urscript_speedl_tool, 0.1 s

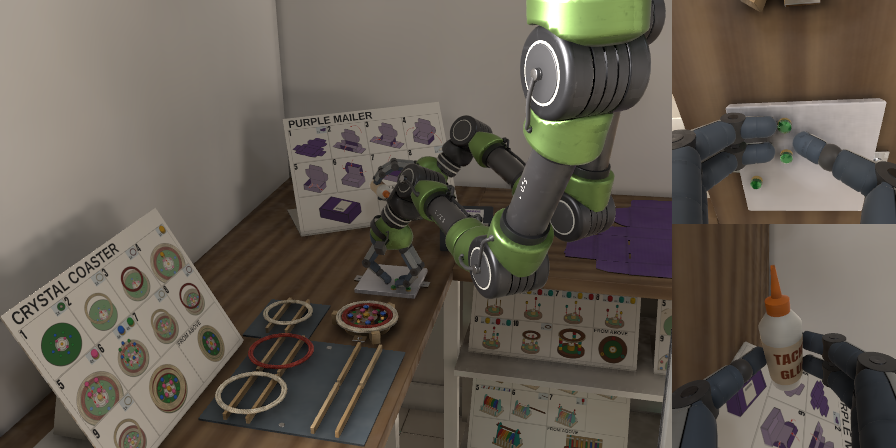R 75 614 1726, -98 21 1, -21 -98 -4, 26, tips 0 -22 145, 12 21 146, -12 21 146. L 84 748 1493, 3 100 -2, -90 4 44, 12, tips 0 15 129, 12 -14 130, -12 -14 130. Base. Camera 1546, -2 38 93, 100 5 0

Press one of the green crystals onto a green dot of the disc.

speedl(in_tool([0.000, 0.000, 0.000, 0.00, 0.00, 0.00]), a=5) # right
rq_move(232) # right
set_thumb([0.000, 0.000, 0.000]) # right
set_index([0.000, 0.000, 0.000]) # right
set_middle([0.000, 0.000, 0.000]) # right
speedl(in_tool([0.000, 0.000, 0.000, 0.00, 0.00, 0.00]), a=5) # left
rq_move(230) # left
set_thumb([0.000, 0.000, 0.000]) # left
set_index([0.000, 0.000, 0.000]) # left
set_middle([0.000, 0.000, 0.000]) # left
set_base([0.000, 0.000, 0.00])
